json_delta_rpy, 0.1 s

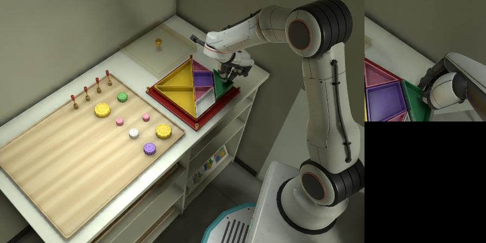R 432 -440 64, 3 1 -100, -37 -93 -1, 0, tips 21 57 176, 33 75 178, 9 76 177, -14 60 80, -31 59 72. Base. Camera 277 496 1044, 19 -55 -81, -92 -38 4

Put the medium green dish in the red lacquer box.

{"arm": {"position": {"x": -0.1, "y": 0.3, "z": -3.6}, "rotation": {"roll": -1.1, "pitch": 0.3, "yaw": -0.3}}}
